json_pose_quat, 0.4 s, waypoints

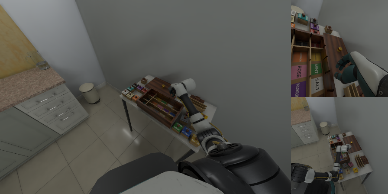R 517 -436 119, 5 -1 -100, 99 -16 5, 13, tips 15 33 125, 23 61 125, 6 61 125, -10 40 66, -21 39 60. Base. Camera 66 -33 699, 63 -23 -74, -35 -94 0
{"arm": {"position": [0.517, -0.436, 0.119], "rotation": [0.018, 0.762, 0.647, 0.015], "gripper": 0.013, "thumb": [0.015, 0.033, 0.125], "index": [0.023, 0.061, 0.125], "middle": [0.006, 0.061, 0.125], "ring": [-0.010, 0.040, 0.066], "little": [-0.021, 0.039, 0.060]}, "base": [0.000, 0.000, 0.000]}

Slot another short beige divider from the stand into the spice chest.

{"arm": {"position": [0.475, -0.539, 0.115], "rotation": [0.012, 0.888, 0.459, 0.004], "gripper": 0.012, "index": [0.024, 0.061, 0.126]}}
